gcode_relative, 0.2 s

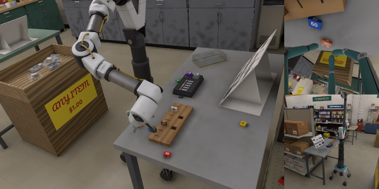R 309 -523 920, -55 40 -73, -63 -78 5, 29, tips 0 -45 199, 8 4 199, -7 5 199. Base. Camera 884 -1143 1636, -52 65 -55, 83 54 -15

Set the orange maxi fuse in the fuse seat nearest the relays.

G91 G1 X-1.4 Y1.9 Z-3.8 A-0.1 B-0.1 C-0.3 S28.5
